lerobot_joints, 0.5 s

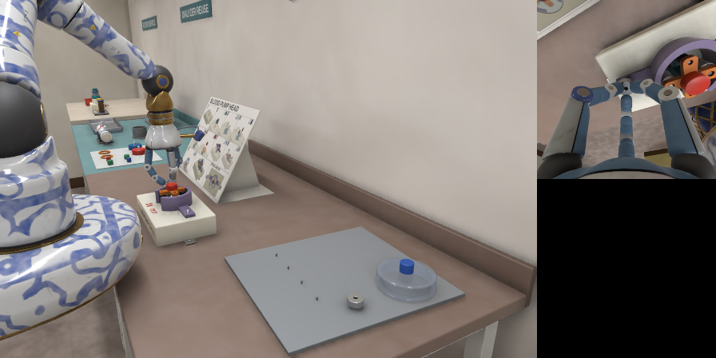R joints -88 47 -53 110 50 49 151, 353 324 85, 0 0 -100, -80 -60 0, 12, tips 0 -13 145, 13 7 145, -12 7 145. Torso joints 575. Base. Camera 135 -679 411, 43 85 -31, 89 -46 -2
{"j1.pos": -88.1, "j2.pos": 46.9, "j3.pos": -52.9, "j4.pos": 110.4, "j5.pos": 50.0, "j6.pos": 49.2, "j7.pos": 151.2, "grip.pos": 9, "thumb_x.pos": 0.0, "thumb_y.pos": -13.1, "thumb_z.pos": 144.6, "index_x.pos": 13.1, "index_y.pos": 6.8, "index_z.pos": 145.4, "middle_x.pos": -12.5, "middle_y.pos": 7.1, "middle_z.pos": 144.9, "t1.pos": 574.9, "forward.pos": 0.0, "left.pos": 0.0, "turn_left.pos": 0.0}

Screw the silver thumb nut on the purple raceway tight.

{"j1.pos": -79.8, "j2.pos": 40.4, "j3.pos": -40.9, "j4.pos": 110.2, "j5.pos": 37.9, "j6.pos": 43.7, "j7.pos": 105.4, "grip.pos": 22, "thumb_x.pos": 0.0, "thumb_y.pos": -23.1, "thumb_z.pos": 146.6, "index_x.pos": 20.8, "index_y.pos": 11.5, "index_z.pos": 146.1, "middle_x.pos": -20.1, "middle_y.pos": 12.0, "middle_z.pos": 146.7, "t1.pos": 575.1, "forward.pos": 0.0, "left.pos": 0.0, "turn_left.pos": 0.0}
